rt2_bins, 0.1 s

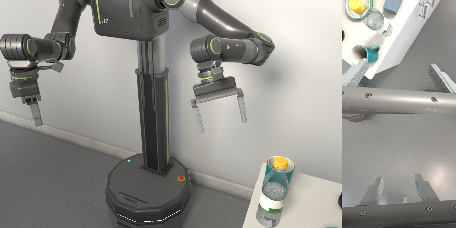R 631 30 245, 1 -1 -100, 60 80 0, 57. L 438 535 245, 21 36 -91, 46 -86 -24, 110. Camera 1107 704 673, -77 -38 -51, -43 90 -1

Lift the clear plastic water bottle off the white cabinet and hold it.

0 131 128 130 128 129 114 122 131 134 126 135 121 138 0
